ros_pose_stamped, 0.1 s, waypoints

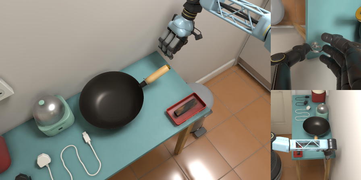R 855 113 88, -24 36 -90, -47 77 43, 27, tips 0 -24 175, 30 20 177, 0 26 178, -30 21 177. Base. Camera 189 244 894, 50 5 -86, -3 -100 -7
pose: {position: {x: 0.8553, y: 0.1135, z: 0.0877}, orientation: {x: 0.264, y: -0.939, z: -0.209, w: 0.068}}
gripper: {position: 0.0274}
thumb: {thumb_x: 0.0000, thumb_y: -0.0244, thumb_z: 0.1750}
index: {index_x: 0.0303, index_y: 0.0202, index_z: 0.1769}
middle: {middle_x: 0.0000, middle_y: 0.0262, middle_z: 0.1780}
ring: {ring_x: -0.0303, ring_y: 0.0209, ring_z: 0.1767}
base: {forward: 0.0000, left: 0.0000, turn_left: 0.000}

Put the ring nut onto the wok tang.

pose: {position: {x: 0.8559, y: 0.0924, z: 0.1037}, orientation: {x: 0.217, y: -0.919, z: -0.313, w: 0.104}}
gripper: {position: 0.0131}
thumb: {thumb_x: 0.0000, thumb_y: -0.0201, thumb_z: 0.1733}
index: {index_x: 0.0303, index_y: 0.0208, index_z: 0.1768}
middle: {middle_x: 0.0000, middle_y: 0.0200, middle_z: 0.1760}
ring: {ring_x: -0.0303, ring_y: 0.0214, ring_z: 0.1767}
base: {forward: 0.0004, left: 0.0000, turn_left: -0.001}
